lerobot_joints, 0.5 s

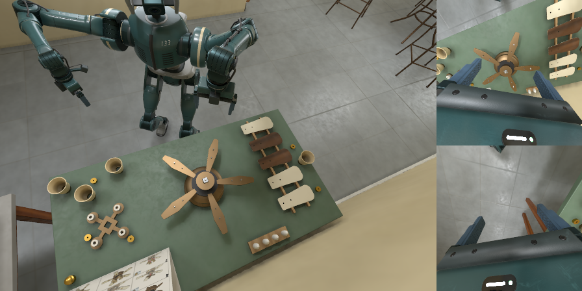R joints 132 66 -123 118 -72 89 -99, 380 -299 196, 0 1 -100, 56 83 0, 110. L joints -30 144 44 65 132 -107 16, 468 335 429, 0 0 -100, 0 100 0, 110. Torso joints 323. Base. Camera 900 355 1024, -44 3 -90, -16 98 11
{"right_j1.pos": 132.2, "right_j2.pos": 66.0, "right_j3.pos": -122.6, "right_j4.pos": 117.8, "right_j5.pos": -72.5, "right_j6.pos": 88.5, "right_j7.pos": -99.0, "right_grip.pos": 100, "left_j1.pos": -29.9, "left_j2.pos": 144.5, "left_j3.pos": 43.7, "left_j4.pos": 64.6, "left_j5.pos": 132.2, "left_j6.pos": -107.0, "left_j7.pos": 15.7, "left_grip.pos": 100, "t1.pos": 322.8, "forward.pos": 0.0, "left.pos": 0.0, "turn_left.pos": 0.0}

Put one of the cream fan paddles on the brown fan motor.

{"right_j1.pos": 132.1, "right_j2.pos": 66.0, "right_j3.pos": -122.6, "right_j4.pos": 117.8, "right_j5.pos": -72.5, "right_j6.pos": 88.6, "right_j7.pos": -99.1, "right_grip.pos": 100, "left_j1.pos": -29.9, "left_j2.pos": 144.5, "left_j3.pos": 43.7, "left_j4.pos": 64.6, "left_j5.pos": 132.2, "left_j6.pos": -107.0, "left_j7.pos": 15.7, "left_grip.pos": 100, "t1.pos": 322.8, "forward.pos": 77.4, "left.pos": 76.3, "turn_left.pos": -7.3}
